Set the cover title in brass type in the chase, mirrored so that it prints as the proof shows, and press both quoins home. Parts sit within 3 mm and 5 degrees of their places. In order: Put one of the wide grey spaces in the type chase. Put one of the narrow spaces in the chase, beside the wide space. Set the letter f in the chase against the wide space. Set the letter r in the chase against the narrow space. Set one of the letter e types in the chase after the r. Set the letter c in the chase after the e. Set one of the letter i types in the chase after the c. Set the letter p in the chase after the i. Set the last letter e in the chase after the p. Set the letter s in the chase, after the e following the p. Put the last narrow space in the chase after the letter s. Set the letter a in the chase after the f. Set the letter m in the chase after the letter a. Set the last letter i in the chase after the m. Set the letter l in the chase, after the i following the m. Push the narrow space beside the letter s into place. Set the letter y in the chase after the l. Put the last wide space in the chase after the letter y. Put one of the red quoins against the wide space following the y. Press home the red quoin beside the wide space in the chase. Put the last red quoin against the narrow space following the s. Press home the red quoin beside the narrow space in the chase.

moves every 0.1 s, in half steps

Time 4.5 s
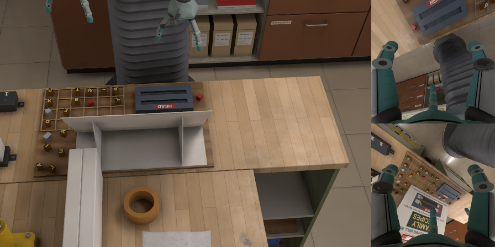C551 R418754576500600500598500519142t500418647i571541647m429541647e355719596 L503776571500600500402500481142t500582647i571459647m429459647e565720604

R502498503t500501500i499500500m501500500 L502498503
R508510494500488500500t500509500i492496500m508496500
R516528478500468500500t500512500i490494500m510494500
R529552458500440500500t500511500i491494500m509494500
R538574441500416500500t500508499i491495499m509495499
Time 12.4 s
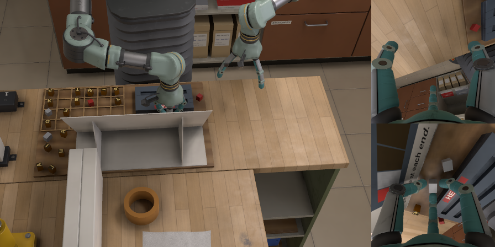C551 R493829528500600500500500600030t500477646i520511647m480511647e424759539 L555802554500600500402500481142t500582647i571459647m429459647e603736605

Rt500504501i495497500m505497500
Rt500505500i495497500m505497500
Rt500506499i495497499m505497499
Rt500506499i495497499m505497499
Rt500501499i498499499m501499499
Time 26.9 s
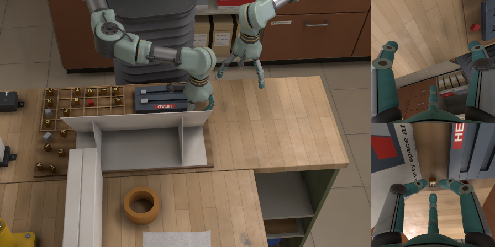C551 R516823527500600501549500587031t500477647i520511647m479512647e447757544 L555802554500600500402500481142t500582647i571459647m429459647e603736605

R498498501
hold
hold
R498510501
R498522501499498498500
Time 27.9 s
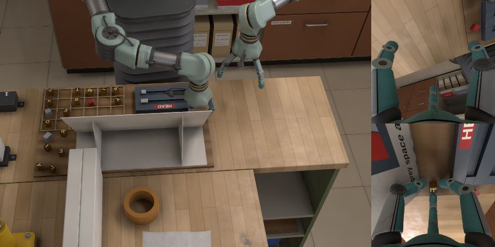C551 R516829527500600500548500588031t500477647i520511647m479512647e447761544 L555802554500600500402500481142t500582647i571459647m429459647e603736605

hold
hold
Rt500506500i495497500m505497500
hold
Rt500506500i495497500m505497500
Rt500506499i495497499m506497499
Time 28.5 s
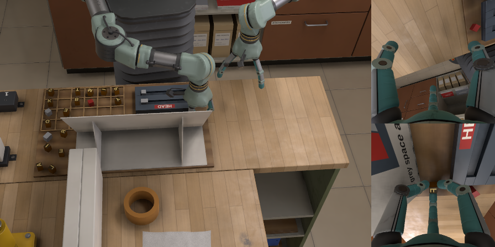C551 R516829527500600500548500588020t500483647i515509647m484509647e447762544 L555802554500600500402500481142t500582647i571459647m429459647e603736605

Rt500501499i499499499m505497499
Rm505497499
Rt500504499i495497498m503498499
Rt500506498i493496497m503498498
R497484502m502499498
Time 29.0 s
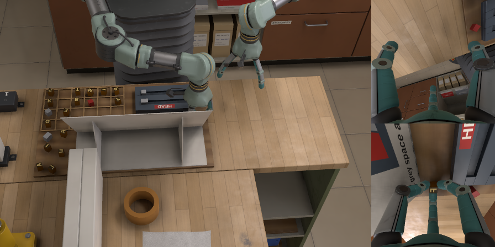C551 R516829527500600500548500588016t500484647i515509647m487507647e447762544 L555802554500600500402500481142t500582647i571459647m429459647e603736605

R497464502m503499498
R486444505i495495497
R470432513500498500500
R443440523
R414460535500496500500e413488478
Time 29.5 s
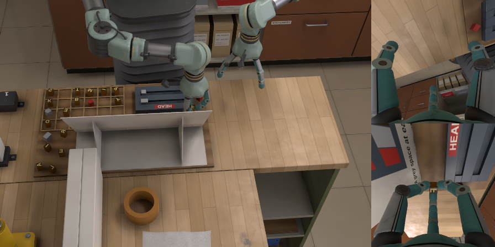C551 R511818529501600499547500588016t500484647i514509647m487508646e442755542 L555802554500600500402500481142t500582647i571459647m429459647e603736605

R391480542501496502500
R381492548501494502500
R381496548501494502500i494494497m504498498
R383498548500494500500t500505498m505498498
R399504542
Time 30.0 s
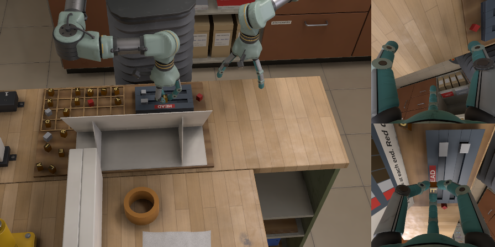C551 R489817538500600499544501590016t500484647i515509647m487508646e419755539 L555802554500600500402500481142t500582647i571459647m429459647e603736605

R421510532501496502500
R448512521
R474508512t500504499i495495498m502499499
hold
Rt500504498
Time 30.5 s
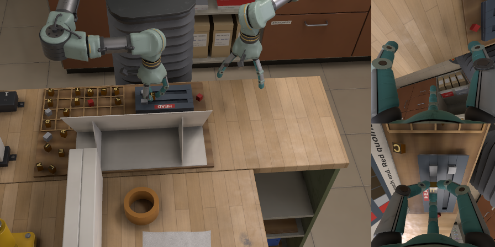C551 R478819542500600500542500591016t500484647i515509647m487508646e408757540 L555802554500600500402500481142t500582647i571459647m429459647e603736606

Ri494495497
hold
R498498501
R498506501502500503500
R500514500504500505500
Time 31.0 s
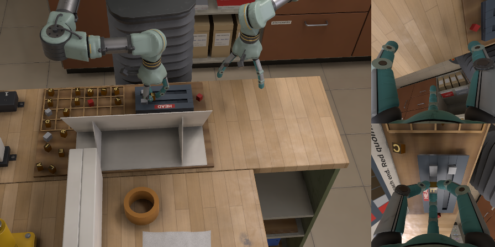C551 R478820542499600500542500591016t500484647i515509647m487508646e409757540 L555802554500600500402500481142t500582647i571459647m429459647e603736605

R498518501502500506500
R498518501
R498516501
R498514501t500505498i494494497
R498514501
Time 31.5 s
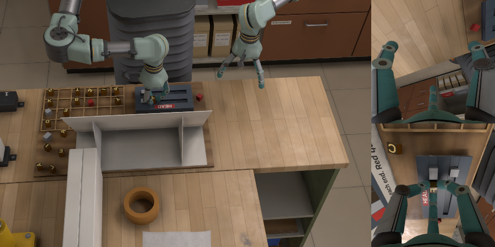C551 R479824542496600501542500591016t500484647i515509647m487508646e411759540 L555802554500600500402500481142t500582647i571459647m429459647e603736605

R498512501
Ri494494496
hold
Rm503498499
R497498502
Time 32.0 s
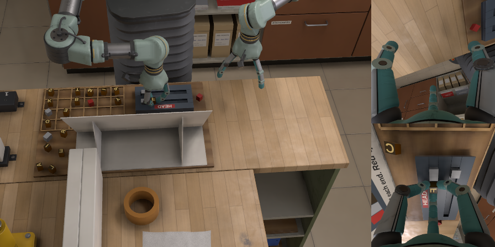C551 R479825542497600501542501591016t500484647i515509647m487508646e411760540 L555802554500600500402500481142t500582647i571459647m429459647e603736605

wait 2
R496498501t500503499i497497498m502499499
Rt500499500i499500500m500501500
R494498502t500498500i501501500m499501500
R494498502t500497500i502501500m497501500
R487498502500500497500t500496500i504501500m496502500
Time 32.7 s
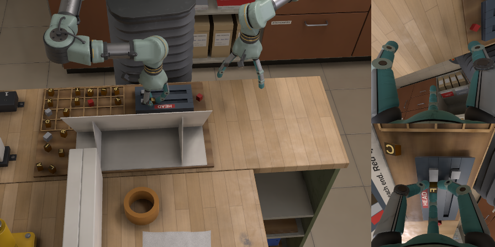C551 R478825542497600501542501591020t500482647i516510647m486508647e410760540 L555802554500600500402500481142t500582647i571459647m429459647e603736605

R481498502499500496500t500494500i505502500m495503500
R477498503498500494500
R478496501498500494500t500496500m497502500
R483496500t500499500i501500500
Rt500501500
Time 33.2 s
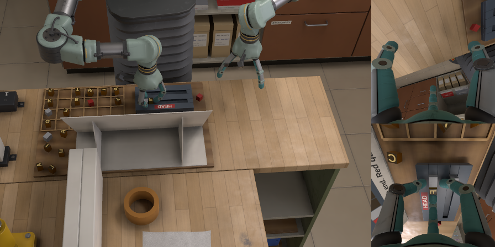C551 R475825542500600500542500591031t500476647i520512647m480511647e405761541 L555802554500600500402500481142t500582647i571459647m429459647e603736605

hold
hold
hold
R505498504
R511496504
R512488503
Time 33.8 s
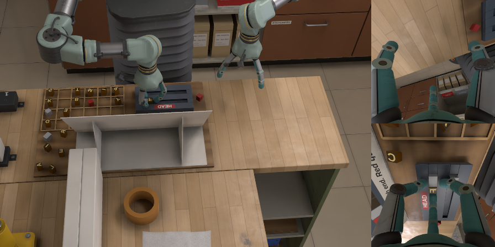C551 R476825542500600500542500591030t500477647i520512647m480512647e405761540 L555802554500600500402500481142t500582647i571459647m429459647e603736605

R507476500500502500500
R491464494500516500500
R469458486500532500500
R431466472500558500500
R398478462499578498500
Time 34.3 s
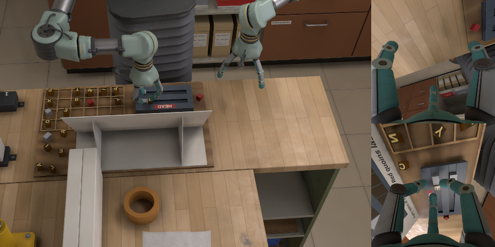C551 R472819539500600500556500583030t500477647i520512647m480512647e402758541 L555802554500600500402500481142t500582647i571459647m429459647e603736605

R373492455500594500500
R365498454500598500500
R365500454500600500500
R365500454500600500500
R367498453500600500500
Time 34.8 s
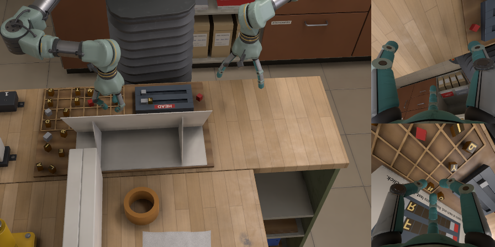C551 R442819528501600500598499520030t500477647i520512647m480512647e377760549 L555802554500600500402500481142t500582647i571459647m429459647e603736606

R365500451501600502500
R367500447500602500500
R369500443500604500500
R379502436500604500500
R391504432501602502500
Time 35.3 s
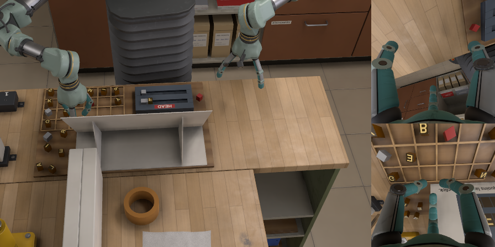C551 R415819516501600500585499448030t500477647i520512647m480512647e361762560 L555802554500600500402500481142t500582647i571459647m429459647e603736605

R417514440500582503500
R443522455498560501500
R471520475498532501500
hold
hold
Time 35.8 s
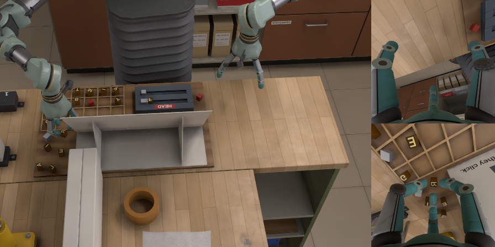C551 R406823508500600500562500422030t500477647i520512647m480512647e359765562 L555802554500600500402500481142t500582647i571459647m429459647e603736605

hold
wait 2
R502498503
R504498502
hold
hold
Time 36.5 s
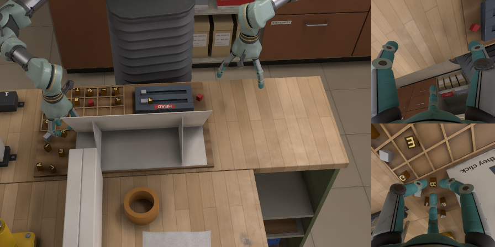C551 R406823508500600500563500422030t500477647i520512647m480512647e360765562 L555802554500600500402500481142t500582647i571459647m429459647e603736605

hold
R502510503
R502522503
R502530503
R500528503
R500518503
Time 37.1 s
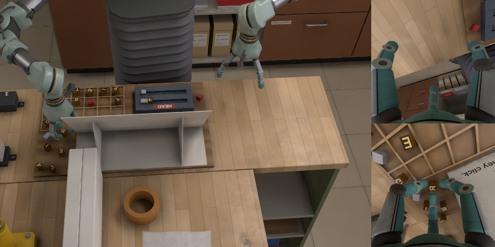C551 R407827508500600500563500422030t500477647i520512647m480512647e360767562 L555802554500600500402500481142t500582647i571459647m429459647e603736605

hold
hold
hold
Rt500505500i495498500m504498500
Ri495497500
Rt500505500i495497500m505497500
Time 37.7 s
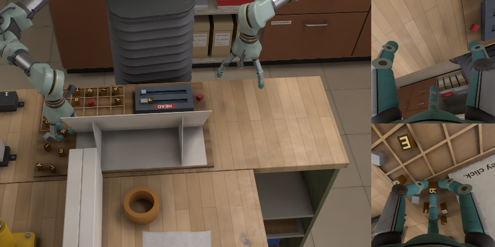C551 R407829509500600500563500422026t500480647i518510647m481511647e360768562 L555802554500600500402500481142t500582647i571459647m429459647e603736605

Rt500505500i494497500m505497500
Rt500505500i495497500m505497500
Rt500501499i498499499m501499499
Rt500504497i494497496m505497496
Rt500505497i493496496m506496496
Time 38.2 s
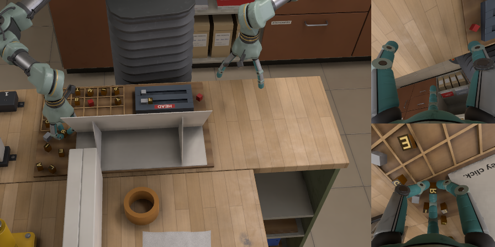C551 R407829509500600500563500422018t500483647i514508648m485509647e360768562 L555802554500600500402500481142t500582647i571459647m429459647e603736605

R500494503m506497497
R498472504
R502448509500498500500
R518432521500482500500i494496497
R542430536500462500500
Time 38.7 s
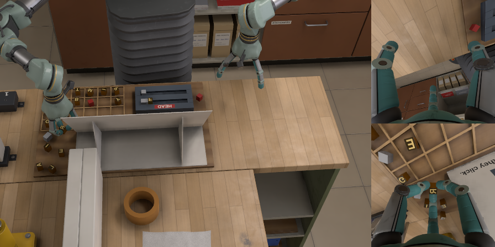C551 R407823510500600500564500423017t500484646i514508647m485508646e359765562 L555802554500600500402500481142t500582647i571459647m429459647e603736605

R575448553500434500500
R599470565500414500500
R616488573500400500500
R620494575500396500500
R620494575499396498500
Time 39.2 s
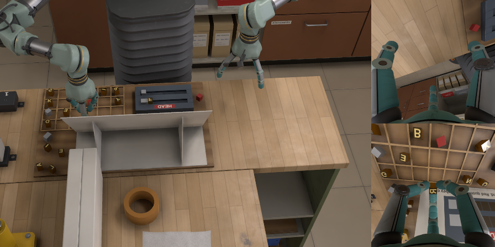C551 R427816522500600500596500473017t500484646i514508647m485508646e365761557 L555802554500600500402500481142t500582647i571459647m429459647e603736605

R621496577500398500500
R619498578500400500500
R621498577500400500500
R620500575500402500500
R620500575500402500500
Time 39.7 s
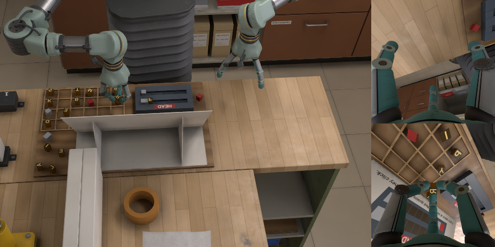C551 R449816536500600499592500538017t500484646i514508647m485508646e382760547 L555802554500600500402500481142t500582647i571459647m429459647e603736605

R617500575500404500500
R612502571500410500500
R590508560500426500500
R567514545502446499500
R535512526502468499500
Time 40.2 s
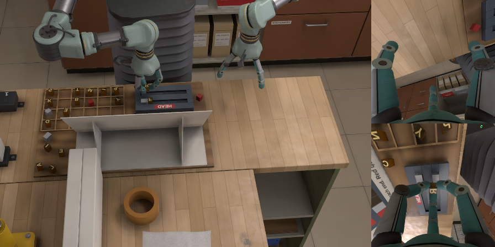C551 R474818551500600499548501588017t500484646i514508647m485508646e405758540 L555802554500600500402500481142t500582647i571459647m429459647e603736605

R515506514
hold
hold
hold
hold
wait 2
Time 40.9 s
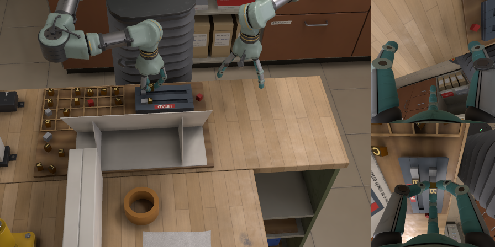C551 R476819552500600500542500591017t500484646i514508647m485508646e407759540 L555802554500600500402500481142t500582647i571459647m429459647e603736605

R494498499
hold
hold
R497496502
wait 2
R497506502498498501500
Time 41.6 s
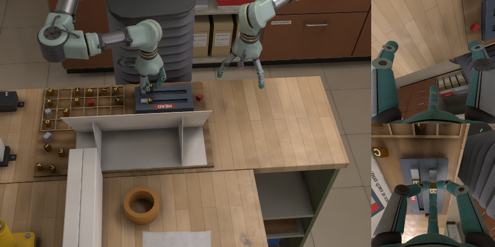C551 R476819552500600500542500591017t500484646i514508647m485508646e406759540 L555802554500600500402500481142t500582647i571459647m429459647e603736605

R494516502500498503500
R495522504
R497520502500498503500
R497516502
R497514502
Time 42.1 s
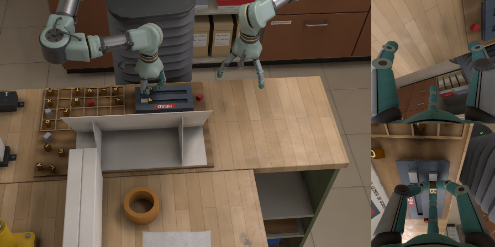C551 R475823552498600500541501591017t500484646i514508647m485508646e407761540 L555802554500600500402500481142t500582647i571459647m429459647e603736605

R497514502
R498512501
R498508501
hold
hold
hold
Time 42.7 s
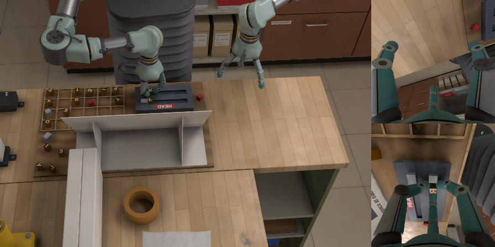C551 R475826552498600500541501591017t500484646i514508647m485508646e407763540 L555802554500600500402500481142t500582647i571459647m429459647e603736605

R496498501t500502499i497498498m503499499
Rt500501500i499500500m501500500
Rt500498500i501501500m499501500
R494498502t500497500i503501500m498501500
R488498501500502497500t500496500i504502500m497502500
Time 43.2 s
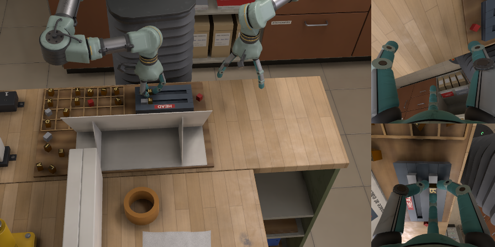C551 R475826552498600500541501591021t500481647i515509647m483509647e407762540 L555802554500600500402500481142t500582647i571459647m429459647e603736605

R483498500t500496500i506503500m496502500
R480496500t500497500i506503500
R481496502500502497500t500498500i503502500m498501500
R486496501
hold
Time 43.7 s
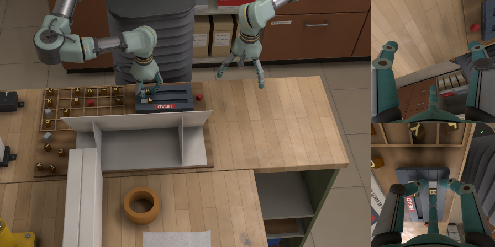C551 R472825552500600500542500591031t500477647i520512647m480512647e402763541 L555802554500600500402500481142t500582647i571459647m429459647e603736605

hold
hold
R504498502
R510496503
R512488503
R510476503
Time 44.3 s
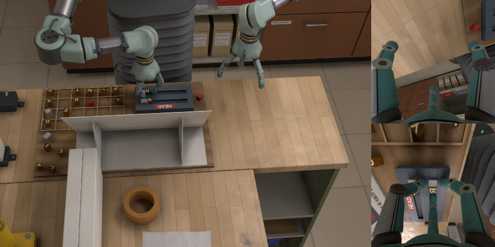C551 R473825552500600500542500591031t500477647i520512647m480512647e403763541 L555802554500600500402500481142t500582647i571459647m429459647e603736605

R497466500500490500500
R481460494500474500500
R456468488499448498500
R434480482499422498500
R419492479500406500500
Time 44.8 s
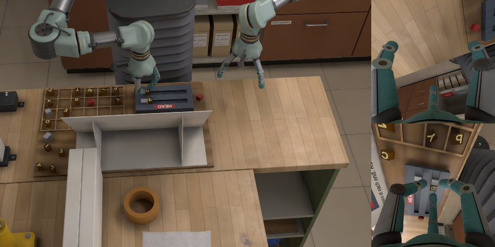C551 R468819550500600500519500598031t500477647i520512647m480512647e398756541 L555802554500600500402500481142t500582647i571459647m429459647e603736605

R413498475500398500500
R413500475500396500500
R413500475498394501500
R413498475498394501500
R413498475498394501500
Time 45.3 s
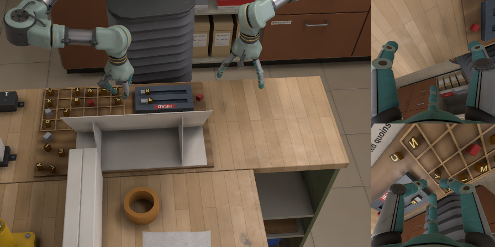C551 R450819545500600500447500585031t500477647i520512647m480512647e381748547 L555802554500600500402500481142t500582647i571459647m429459647e603736605

R413498475500394500500e431462538
R413498475500394500500
R413498475500394500500
R413500475500394500500
R413500475498394501500
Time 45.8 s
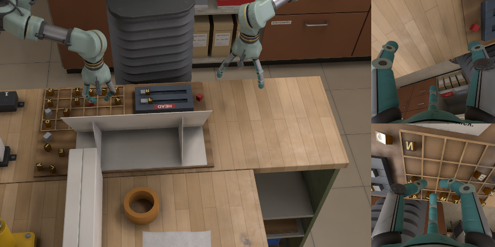C551 R432819539500600500403500524031t500477647i520512647m480512647e366741556 L555802554500600500402500481142t500582647i571459647m429459647e603736605

R413498475498394501500
R415498477498394501500
R415498477500394500500
R416500476501396502500
R422502476500402500500
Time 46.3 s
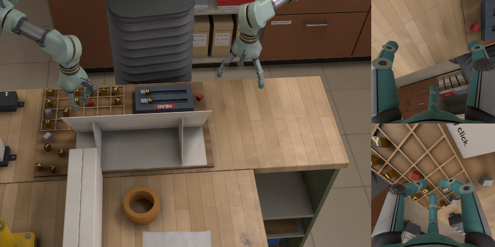C551 R416820534501600500410501457031t500477647i520512647m480512647e355738565 L555802554500600500402500481142t500582647i571459647m429459647e603736605

R437510483498420501500
R456518488498444501500
R476516495498468501500
hold
hold
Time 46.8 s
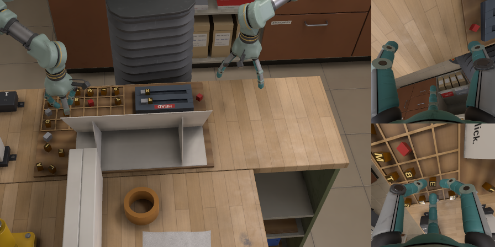C551 R405822531500600500439500421031t500477647i520512647m480512647e351739569 L555802554500600500402500481142t500582647i571459647m429459647e603736605

hold
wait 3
R502498503
hold
hold
R501496502
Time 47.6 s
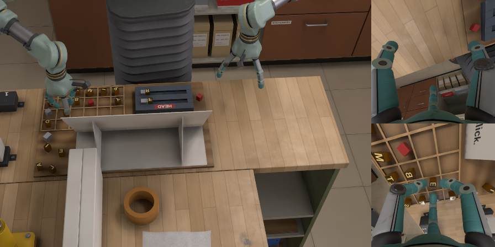C551 R405823531500600500440500420031t500477647i520512647m480512647e351739569 L555802554500600500402500481142t500582647i571459647m429459647e603736605

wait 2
R501510502500502500500
R501522504500504500500
R501532504
R500530503
R500520503
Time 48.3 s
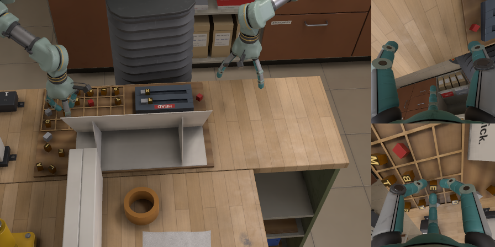C551 R405827531500600500438500421031t500477647i520512647m480512647e352741568 L555802554500600500402500481142t500582647i571459647m429459647e603736605

hold
hold
hold
Rt500504500i497498500m504498500
Rt500505500i496497500m505497500
Rt500505500i496497500
